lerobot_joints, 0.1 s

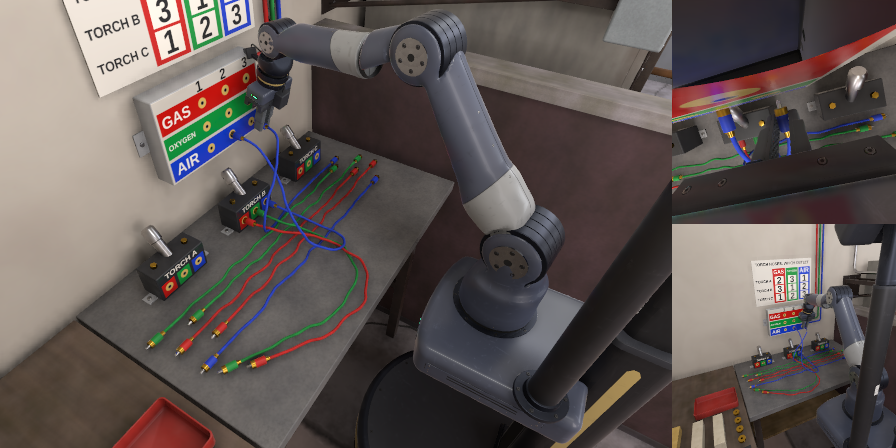R joints 9 47 50 3 66 -11, 695 -90 206, 30 0 -95, 1 -100 0, 15. Torso joints 462. Base. Camera 88 620 748, 35 -63 -69, -86 -51 3
{"j1.pos": 9.1, "j2.pos": 46.5, "j3.pos": 50.2, "j4.pos": 3.3, "j5.pos": 65.8, "j6.pos": -10.5, "grip.pos": 13, "t1.pos": 461.6, "forward.pos": 0.0, "left.pos": 0.0, "turn_left.pos": 0.0}

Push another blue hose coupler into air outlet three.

{"j1.pos": 9.1, "j2.pos": 47.9, "j3.pos": 47.7, "j4.pos": 3.2, "j5.pos": 66.8, "j6.pos": -10.5, "grip.pos": 0, "t1.pos": 461.6, "forward.pos": 0.1, "left.pos": 0.0, "turn_left.pos": 0.0}
